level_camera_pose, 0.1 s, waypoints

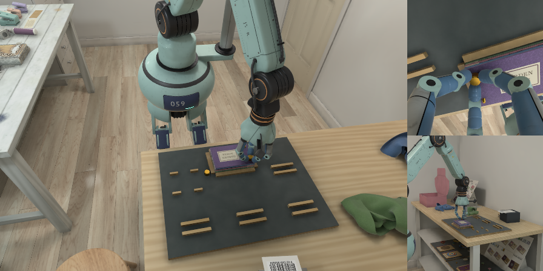R 162 560 462, 0 100 0, -80 0 60, 12, tips 0 -14 147, 12 7 146, -13 7 147. Base. Camera 615, 3 72 69, 100 -4 0
R541640365500600500420500560012t500500500i500500500m500500500 B500500500

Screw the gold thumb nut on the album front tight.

R541640366500600500404500527017t500497500i503501500m498502500
